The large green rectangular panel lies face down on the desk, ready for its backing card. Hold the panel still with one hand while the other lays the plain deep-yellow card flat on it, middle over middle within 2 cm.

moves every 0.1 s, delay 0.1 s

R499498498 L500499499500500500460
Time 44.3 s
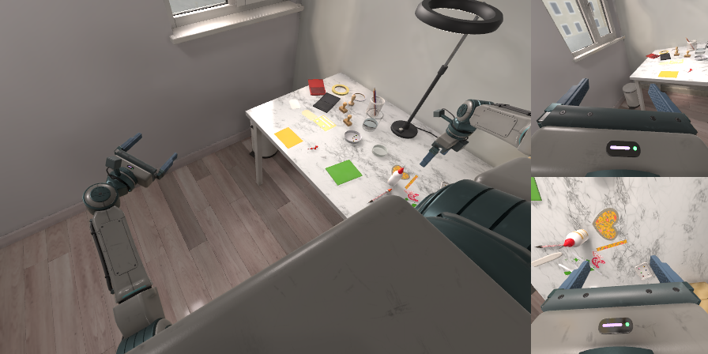C555 R657667388500600500586500550110e634574309 L414628369535507594587536465110e438646241

R497495502502500500500 L500500498499500499460
R493491509504501501500 L500503497497501496460
R485484522508501503500 L501508494494502492460
R475476536513503505500 L502514491490503487460
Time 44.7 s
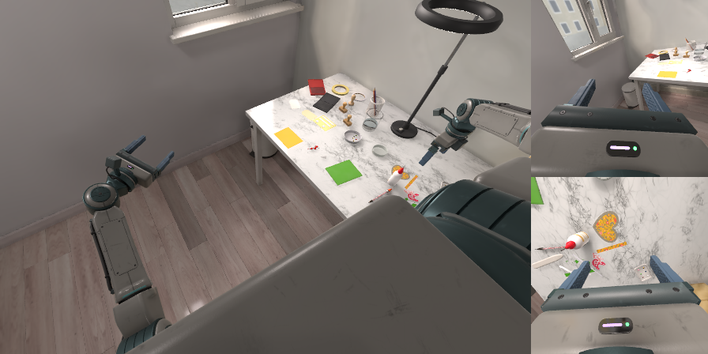C555 R656667390499600502587500550110e634574309 L414629369535508593587534464075e438646241

R465471546517504507500 L503519489487504483460
R457470550519506510500 L503521488485505481500
R452474547519507513500 L503522487485505481500
R449477543519508515500 L504522487484505481500
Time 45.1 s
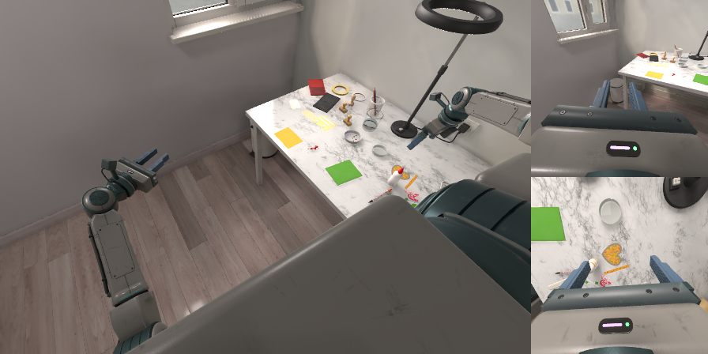C555 R645659405492598520589498545110e634570311 L415635366541514590590512457030e436647240

R449481538518509516500 L504521487484505480500
R449484533517510517500 L505521487484505480500
R449486528515510518500 L504521487484505480500
R450487524514511519500 L504521487484505480500
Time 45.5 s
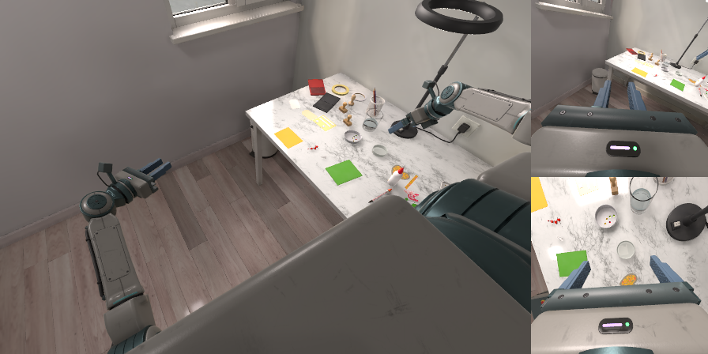C555 R629653418478589540593506536110e634571311 L417642362550520584587484453030e433647238

R451489520512511520500 L504520487485505480500
R453491516511512520500 L504521487485505480500
R455492513509512521500 L504521486485506481500
R458493510508512521500 L504520486484506481500
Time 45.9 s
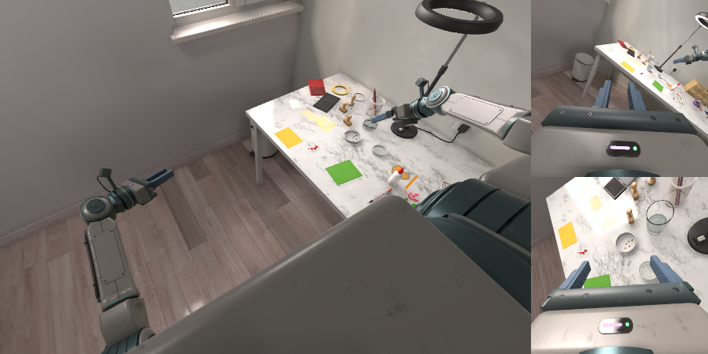C555 R613650425466577555594523526110e633574310 L418650359559521578577457453030e430647237

R460495507507512521500 L504520487484505481500
R462496505506513521500 L504519487484505480500
R464497503505513521500 L504519487484505480500
R466498501504513522500 L503519487484505480500
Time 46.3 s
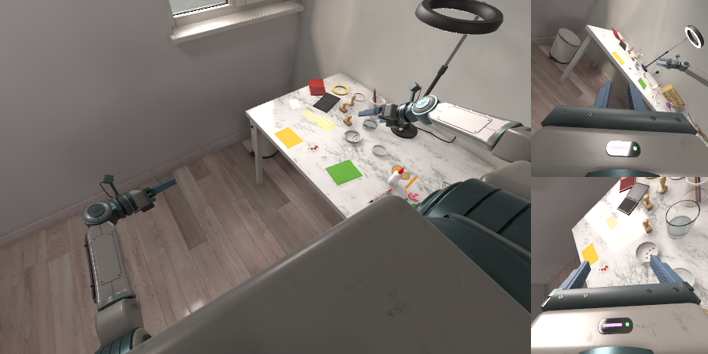C555 R600649428458563565589543515110e633580308 L420657355568521570562433459030e427647237

R468499499503513522500 L503519487484505480500
R470501497503514521500 L503519487484505480500
R472503496504515520500 L504519487485505480500
R473505494506516517500 L504519487485505481500
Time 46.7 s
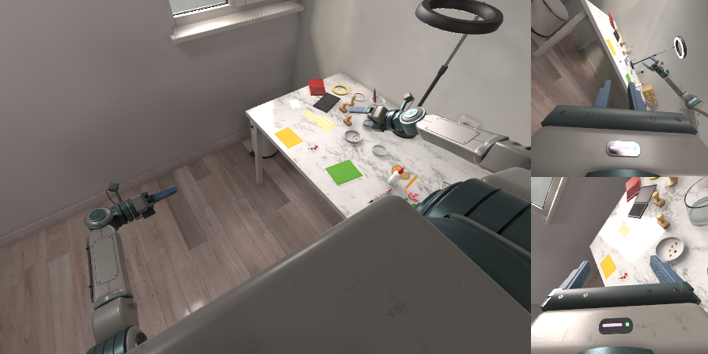C555 R590650428455550574578563504110e632587306 L421663351576516562542415470030e424646238

R476506492508517515500 L503519487485505481500
R479507490510519512500 L503518487484505481500
R482507487511520511500 L503518487484505481500
R485507483510521511500 L503518487484505481500
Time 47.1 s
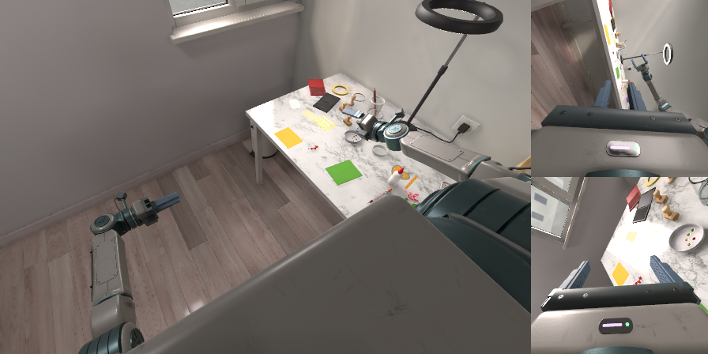C555 R582652426464536586566575496110e630596301 L422670347583509556521403484030e421645239

R488507480508521511500 L502515489487505483500
R491508478506521513500 L502511491490503487500
R494509476504520514500 L501507494494502492500
R496509475502520515500 L501503496497501496500
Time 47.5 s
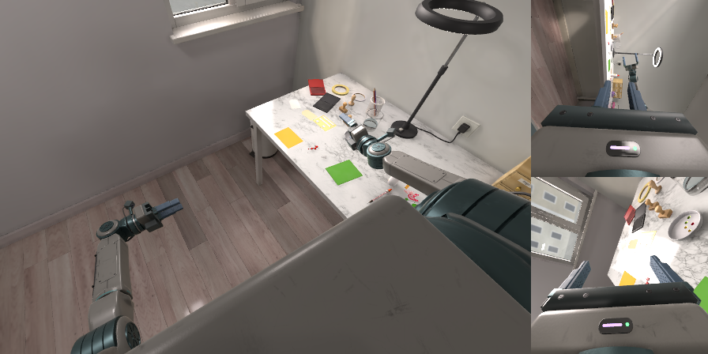C555 R578655421481525595554584489110e626608293 L423675344586501551502400498030e418643242

R497510473501520515500
R498510472500520515500
R499509471500521515500
R500506471500521514500
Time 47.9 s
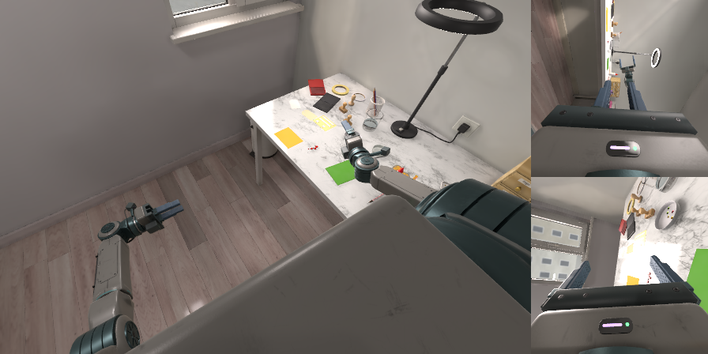C554 R577659412499522598535591480110e622617286 L423676343586500550500400500030e418643243

R501502472501521514500
R502498473501521513500
R503496473501521513500
R503495471500522513500
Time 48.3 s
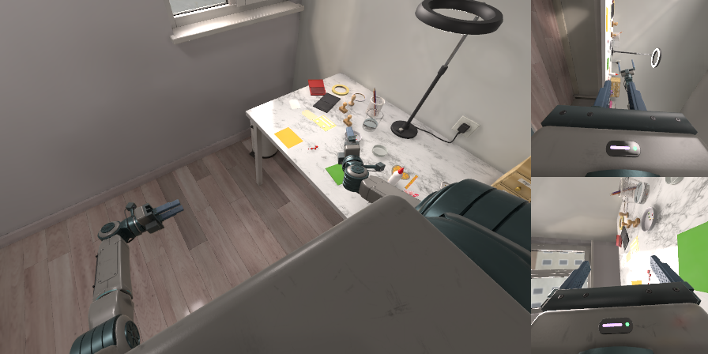C554 R578660404519523595515595474110e617623280 L423676344586500550500400500030e418643243

R502496469499522513500
R501497468499522513500
R501498471499518511500
R500499476499514508500
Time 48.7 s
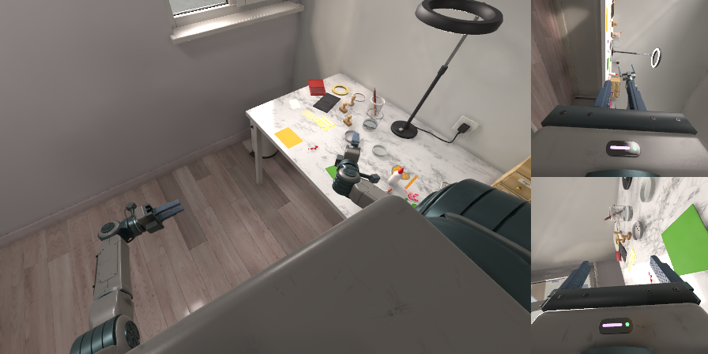C554 R578660394538528588494596472110e613628275 L423676344586500550500400500030e418643243

R500499484499509505500
R500499491
hold
hold
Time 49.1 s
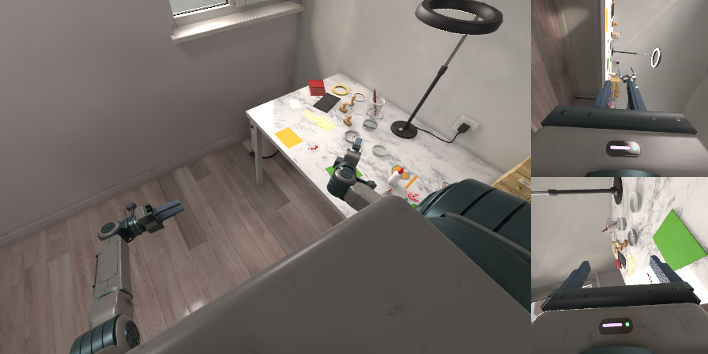C554 R579660389545531584485595472110e610631273 L423676344586500550500400500030e418643243

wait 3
R499497498 L499498498
R499496498
hold
L500498498
hold
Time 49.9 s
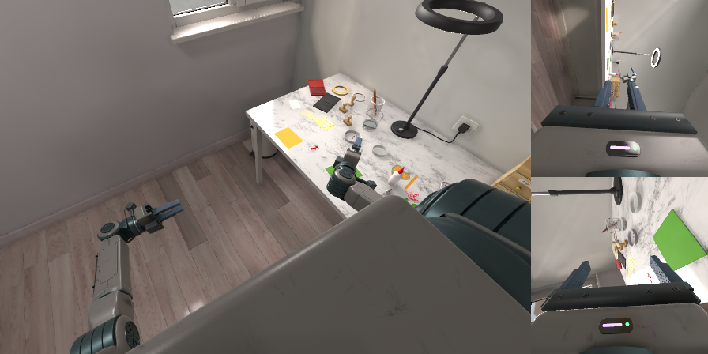C554 R578659389545531584485595472110e611631273 L423676343586500550500400500030e418643243

hold
hold
R500501499 L500501499
R500508499e498510500 L500507499e499508502
R500517499e498519500 L500517499e499516502
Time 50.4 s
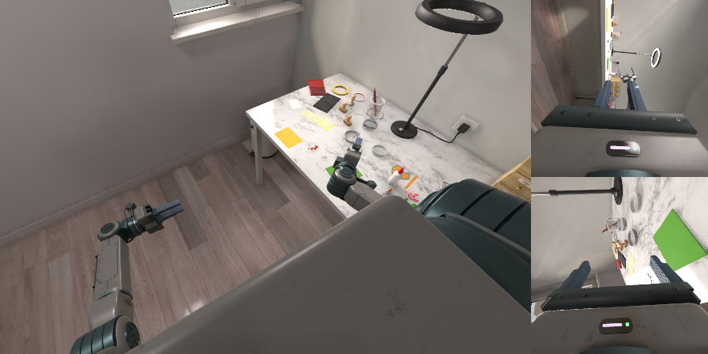C554 R578659389545531584485595472110e611631273 L423676343586500550500400500030e418643242

R500525499e498527499 L500525499e499524502
R500528499e498529499 L499529500e499526502
R500526499e499529500 L499526500e499527501
R500519499e501524501 L500519499e500525500
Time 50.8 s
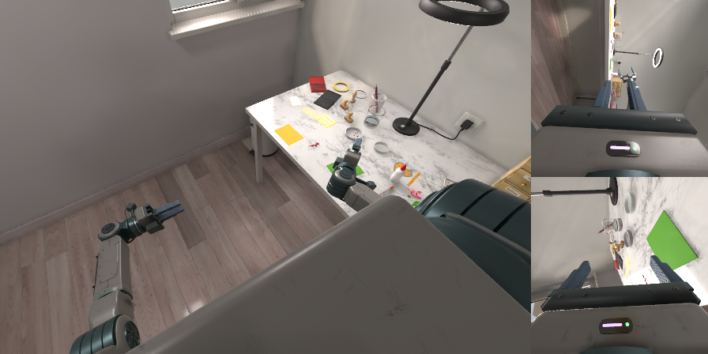C554 R579660389545531584485595472110e610631273 L423676343586500550500400500030e418643243

L500510498
L500503498
hold
hold
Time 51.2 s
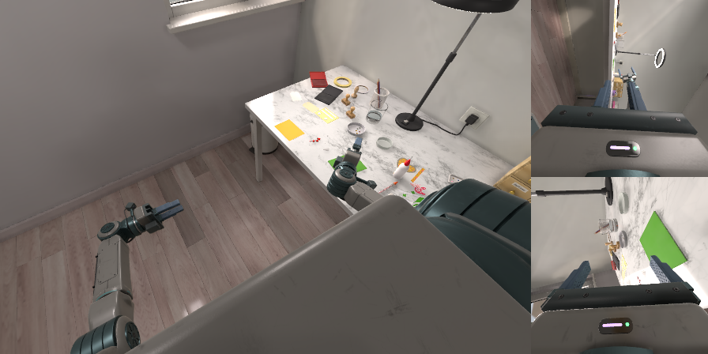C555 R579659389545531584485595472110e611631273 L423675343586500550500400500030e418643242

hold
R500505503
R501512507
R502521511
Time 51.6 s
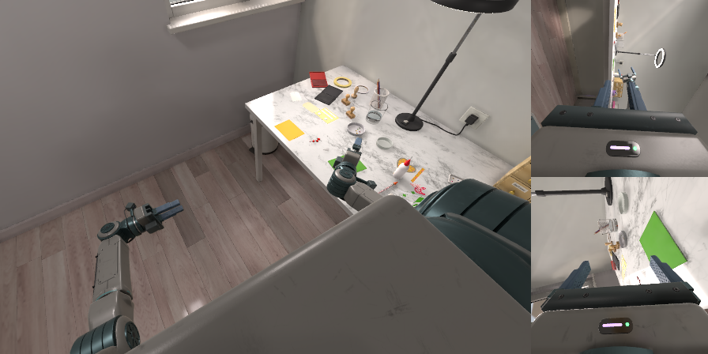C554 R579660390545531584485595472110e611631273 L423675343586500550500400500030e418643243

R503525512
R502524509
R501521505
R500516501
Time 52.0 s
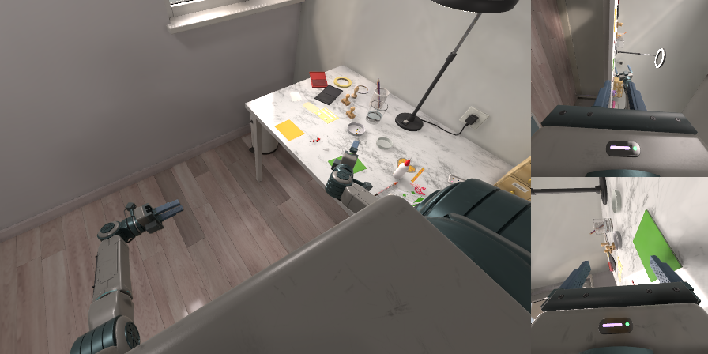C554 R580668393545531584485595472110e606634274 L423676343586500550500400500030e418643242

R499512500
R500507499
R500506499
hold
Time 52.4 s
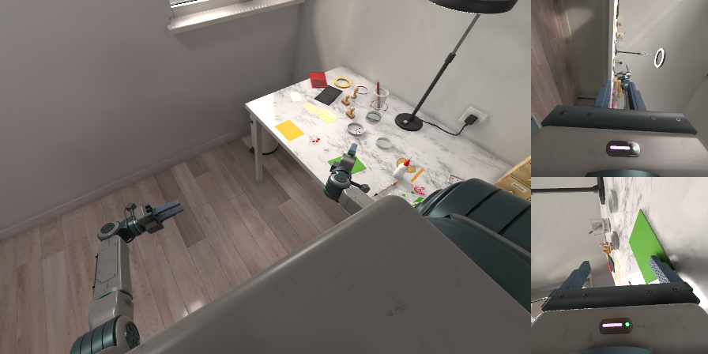C554 R580671394545530584486595473109e603637274 L423675344586500550500400500030e418643243

hold
hold
R494504495
R486504490
R474503482
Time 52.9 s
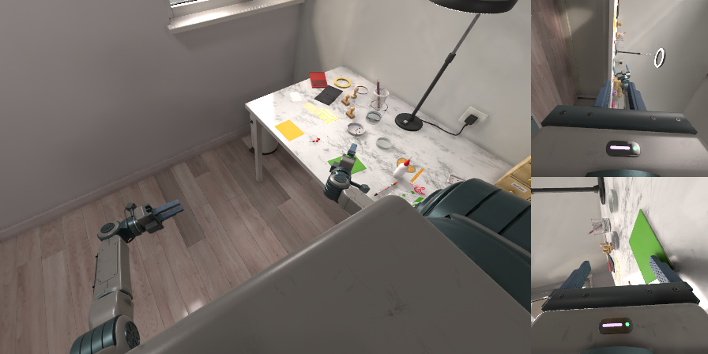C554 R579671394546530584487595473108e603637274 L423675344586500550500400500030e418643243

R464503475
R457503469
R456503468
R461503472 L500499500
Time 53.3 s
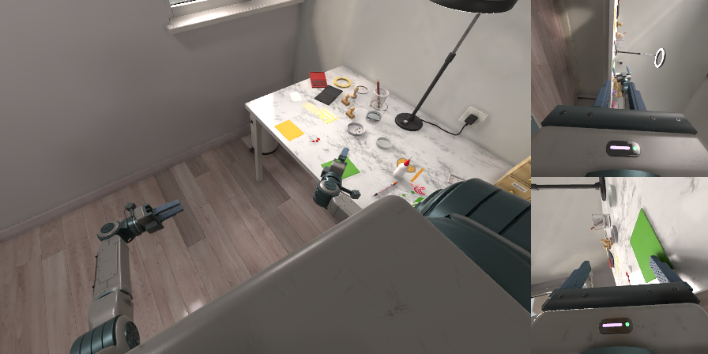C554 R569671387546528584488596475108e595642268 L423675344586500550500400500030e418643243

R469501477
R479495483499500502500
R486488485501500501500
R485486477507500497500 L500499499
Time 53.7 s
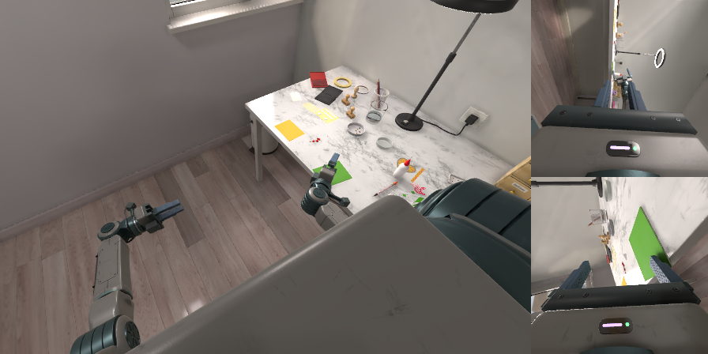C554 R559670380546530584486596474110e585647260 L423675344586500550500400500030e418643243

R481489464513500493500
R476497453518500490500
R474506450520500489500
R480525464516500491500
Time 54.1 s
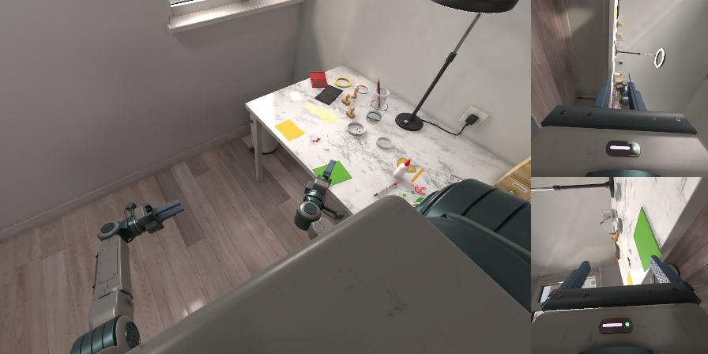C554 R554668369548514587493599487110e577649248 L423675343586500550500400500030e418643243

R489542482511500495500
R501546504
R509539517502499499500
R513528522
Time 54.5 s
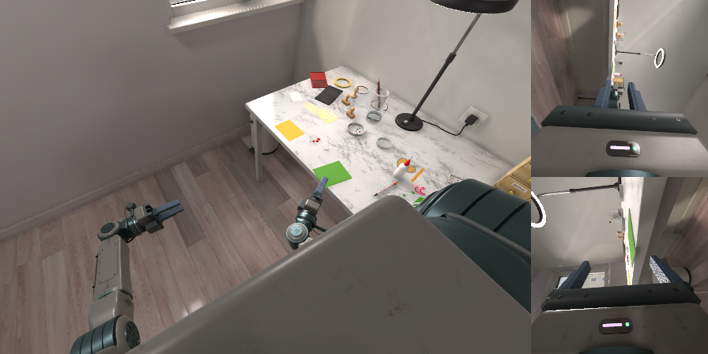C554 R550680364548500588500600500110e567650241 L423676344586500550500400500030e419643243

R512518521
R508510513
hold
hold
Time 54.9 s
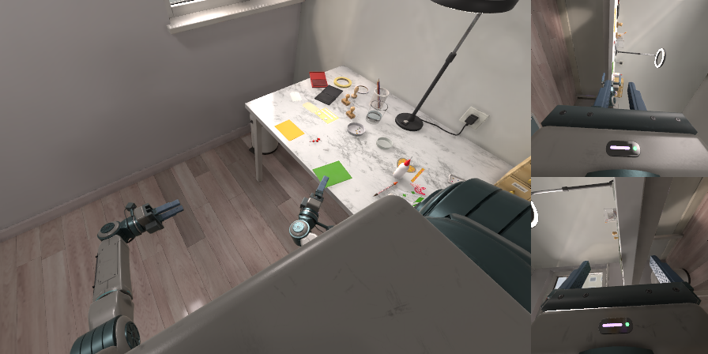C554 R554686370548500588500600500110e568651249 L423676343586500550500400500030e418643243

hold
R497499493
R493499486
R488497478
R486491474
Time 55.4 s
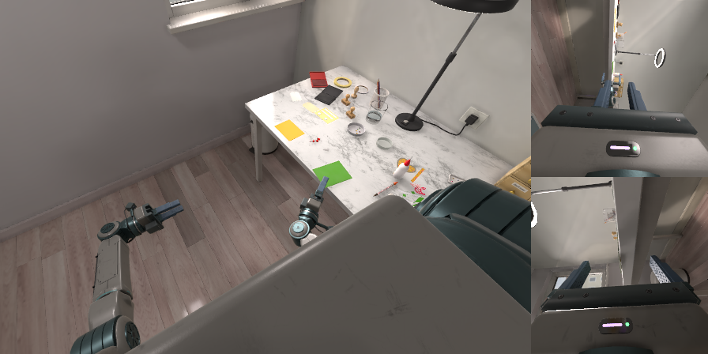C554 R553687369548500588500600499110e568651248 L423676343586500550500400500030e418643243

R489473478
R494455487499500501500
R501443498497500502500
R507443508495500503500
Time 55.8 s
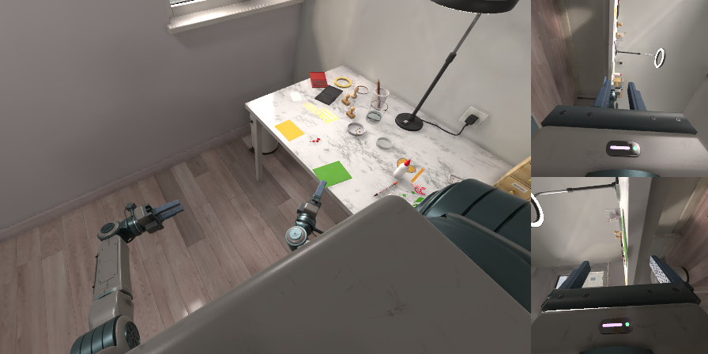C554 R549680362548501588500600499110e566650240 L423676343586500550500400500030e419643243

R514459519492500504500
R520477528490500505500
R523492533488500506500
R525499535488500507500
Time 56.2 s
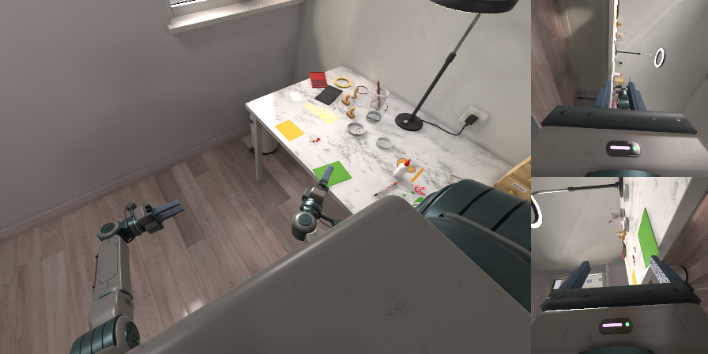C554 R553666367547510587496600491110e574649243 L423676344586500550500400500030e418643243

R524502534488500507500
R523504531488500507500
R517508524491500505500
R511512514494500503500
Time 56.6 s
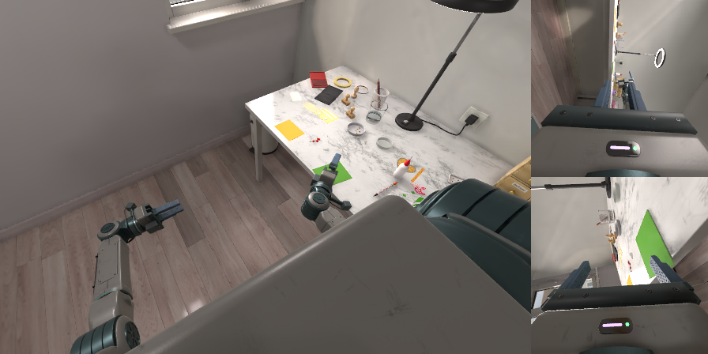C554 R560666378546525585488597478110e586646257 L423676343586500550500400500030e418643243

R505514506
R501511501
R500507499
R500503499
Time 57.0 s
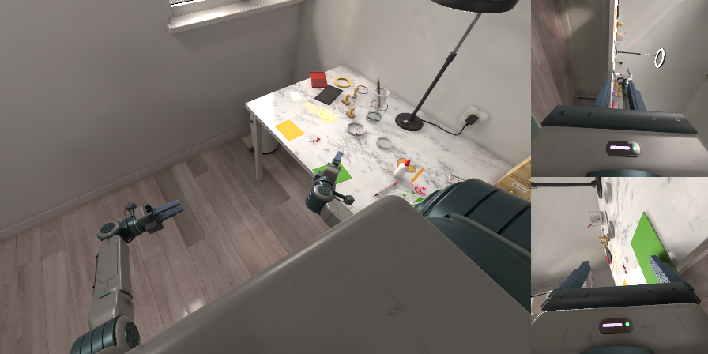C554 R563671382545531584486595473110e589645261 L423676343586500550500400500030e418643242

R500502499
hold
hold
R497501497
R495501496
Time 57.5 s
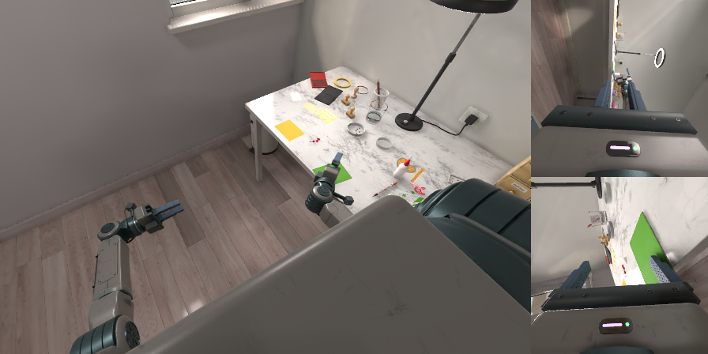C554 R563671382545530584486595473109e589645262 L423676344586500550500400500030e418643243

R492501494
R491499492
R491493492
R491487489501500500500
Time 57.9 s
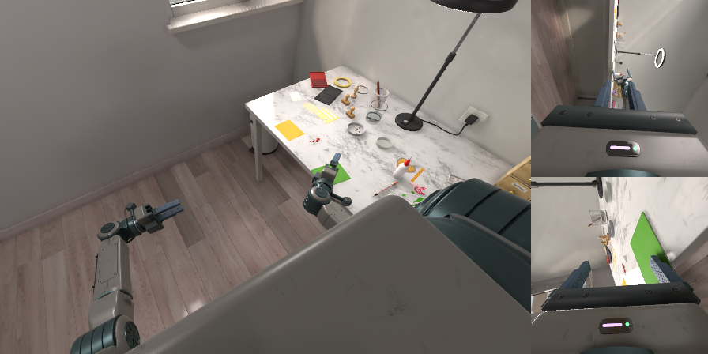C554 R561671381546530584487595473109e587646260 L423676343586500550500400500030e418643243

R485485478507501497500
R477489464514501493500
R470497453519501490500
R468506451520501489500
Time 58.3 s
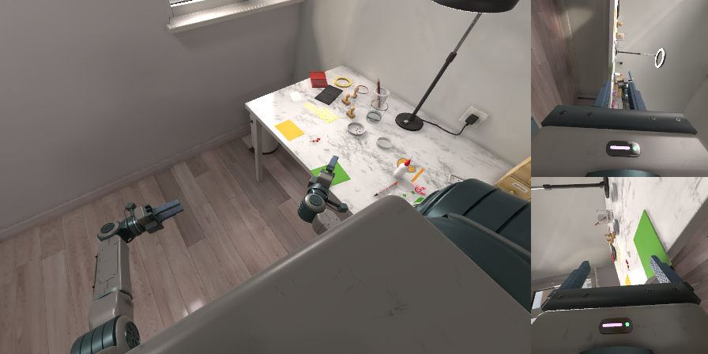C555 R556667374547521586490598482110e582648253 L423676343586500550500400500030e418643242

R475524464516501491500
R486542482511501494500
R500546503
R510540517
